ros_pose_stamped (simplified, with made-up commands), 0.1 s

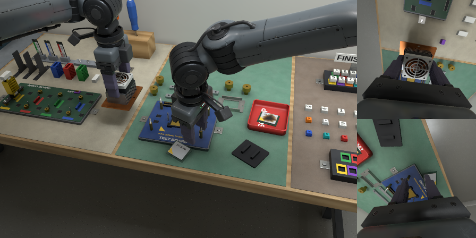R 199 -61 66, 16 0 -99, -93 33 -15, 43. L 276 161 117, 0 0 -100, 100 0 0, 68. Base. Camera -335 -205 608, 70 24 -67, 28 -96 -6
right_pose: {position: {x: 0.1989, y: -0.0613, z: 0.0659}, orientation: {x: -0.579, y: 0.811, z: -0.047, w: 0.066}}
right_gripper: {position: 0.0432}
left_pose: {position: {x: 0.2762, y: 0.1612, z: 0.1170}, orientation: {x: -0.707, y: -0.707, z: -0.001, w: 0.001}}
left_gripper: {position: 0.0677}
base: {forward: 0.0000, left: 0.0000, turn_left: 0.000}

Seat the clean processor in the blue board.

right_pose: {position: {x: 0.1759, y: -0.0333, z: 0.0588}, orientation: {x: -0.565, y: 0.819, z: -0.054, w: 0.079}}
left_pose: {position: {x: 0.2764, y: 0.1615, z: 0.1182}, orientation: {x: -0.708, y: -0.706, z: -0.001, w: 0.001}}
left_gripper: {position: 0.0598}
base: {forward: -0.0001, left: 0.0000, turn_left: 0.000}
